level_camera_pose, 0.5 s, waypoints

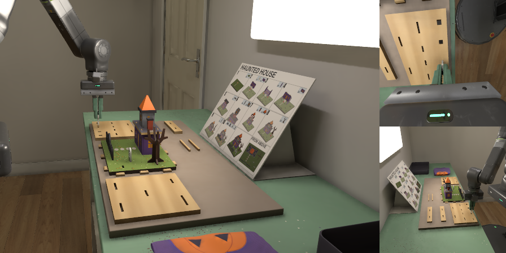R -309 296 1204, 0 100 0, -95 0 -31, 4. Base. Camera 366, 1 26 97, 100 -4 0
R423574551500600500405500469004 B500500500

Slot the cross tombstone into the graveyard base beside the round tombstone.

R428564537500600500405500469000
